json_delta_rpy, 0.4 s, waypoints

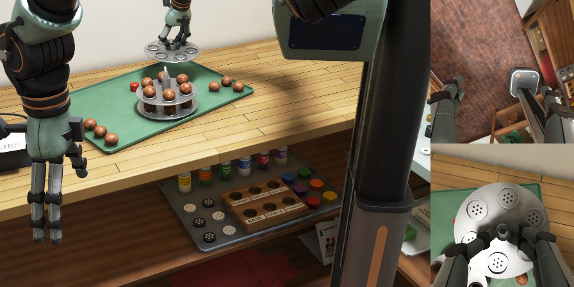R 437 -661 994, 25 -25 -94, -69 -72 1, 15, tips 0 -17 145, 12 16 146, -12 14 146. L 418 365 1153, 0 0 -100, 0 -100 0, 126, tips 0 75 145, 12 -74 147, -12 -74 147. Base. Camera 143 951 1620, 8 -85 -52, -100 -9 -1

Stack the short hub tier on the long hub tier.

{"right": {"position": {"x": -7.1, "y": 139.1, "z": 53.4}, "rotation": {"roll": 0.6, "pitch": -0.2, "yaw": -10.2}, "grip": 0.00, "thumb": {"thumb_x": 0.0, "thumb_y": 17.6, "thumb_z": -8.0}, "index": {"index_x": 0.0, "index_y": -15.9, "index_z": -6.9}, "middle": {"middle_x": 0.0, "middle_y": -12.8, "middle_z": -5.2}}, "left": {"position": {"x": 0.8, "y": 0.3, "z": -0.5}, "rotation": {"roll": -0.1, "pitch": -0.1, "yaw": 0.0}}, "base": {"forward": 0.1, "left": 0.0, "turn_left": 0.0}}
